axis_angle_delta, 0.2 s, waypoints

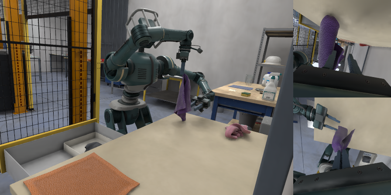R 345 62 470, 0 0 -100, 62 -79 0, 3. L 405 128 260, 3 -96 -26, 100 3 0, 37. Base. Camera 1024 -820 568, -72 65 -24, 66 75 8

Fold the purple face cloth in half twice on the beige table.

right position: 0.0 0.0 0.0; rotation: 0.18 -0.04 0.98 0.1; gripper: 0.0
left position: 0.3 -1.2 -0.2; rotation: 0.23 0.09 0.97 0.1
base: 0.0 0.0 0.0
